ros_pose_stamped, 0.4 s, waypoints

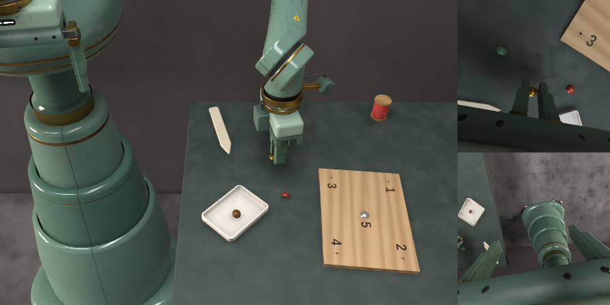R 281 47 287, 0 0 -100, 0 -100 0, 110. L 220 410 40, 0 3 -100, 100 3 0, 15. Camera 824 217 671, -70 11 -71, 16 99 0
right_pose: {position: {x: 0.2812, y: 0.0467, z: 0.2869}, orientation: {x: 1.000, y: 0.001, z: 0.000, w: 0.000}}
right_gripper: {position: 0.1100}
left_pose: {position: {x: 0.2197, y: 0.4099, z: 0.0400}, orientation: {x: -0.696, y: -0.718, z: -0.008, w: 0.011}}
left_gripper: {position: 0.0148}

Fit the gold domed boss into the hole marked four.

right_pose: {position: {x: 0.2816, y: 0.0466, z: 0.2868}, orientation: {x: 1.000, y: 0.001, z: 0.000, w: 0.000}}
left_pose: {position: {x: 0.3602, y: 0.4473, z: 0.0666}, orientation: {x: -0.671, y: -0.719, z: -0.110, w: 0.141}}
left_gripper: {position: 0.0098}
